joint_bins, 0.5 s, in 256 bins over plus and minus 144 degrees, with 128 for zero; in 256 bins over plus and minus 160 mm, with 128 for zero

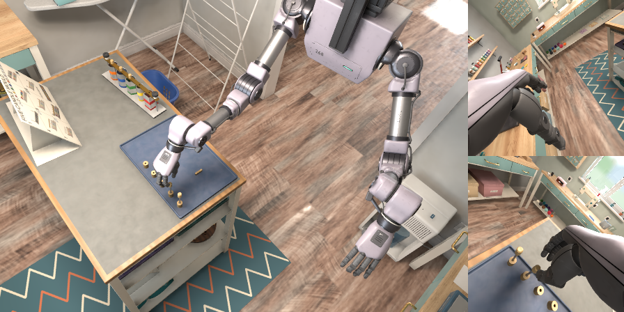R joints 46 -2 49 2 -59 -5, 723 -240 140, 0 0 -100, 100 9 0, 27, tips 15 26 124, 22 68 125, 5 68 125, -11 40 66, -27 38 59. L joints 32 28 98 28 -92 4, 592 425 292, 0 0 -100, -100 0 0, 96, tips 15 12 123, 26 -105 124, 5 -106 125, -16 -106 122, -40 -102 103. Torso joints 784. Base. Camera 1165 294 1292, -49 -30 -82, -62 78 9

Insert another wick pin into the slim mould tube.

128 128 124 128 132 128 72 128 128 128 128 128 128 128 128 128 128 128 128 128 128 128 128 128 128 128 128 128 255 128 128 128 128 128 128 128 128 128 128 128 128 128 128 128 128 128 128 128
